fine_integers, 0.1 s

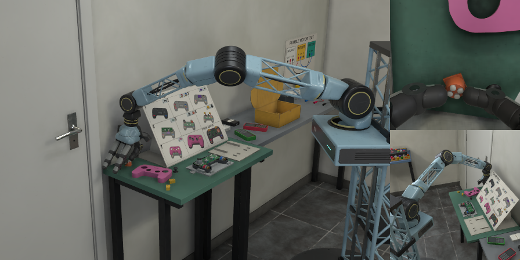R 953 -152 819, 11 -7 -99, 54 84 0, 17, tips 0 -21 158, 30 125 157, 0 19 160, -30 121 161. Camera 719 1862 1683, -3 -94 -34, -100 3 1
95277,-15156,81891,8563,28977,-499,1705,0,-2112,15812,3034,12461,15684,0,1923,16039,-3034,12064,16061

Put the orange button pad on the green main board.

95289,-15151,81970,8561,28979,-500,1602,0,-2230,15773,3034,12261,15784,0,1623,15839,-3034,12364,15761
